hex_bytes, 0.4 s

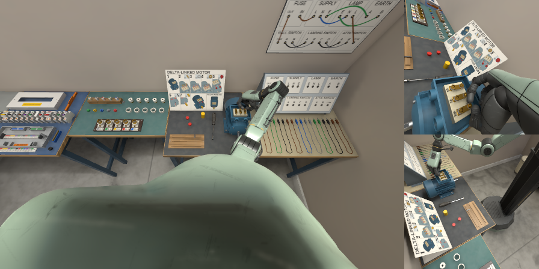R 276 725 588, 2 100 -3, -61 4 79, 0, tips 13 48 128, 32 64 131, 8 53 87, -14 50 77. Base. Camera 914, 0 88 48, 100 0 0

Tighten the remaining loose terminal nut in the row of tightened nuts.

800800800800800800FFF81F7E88047D7827805800800800800800800800800800
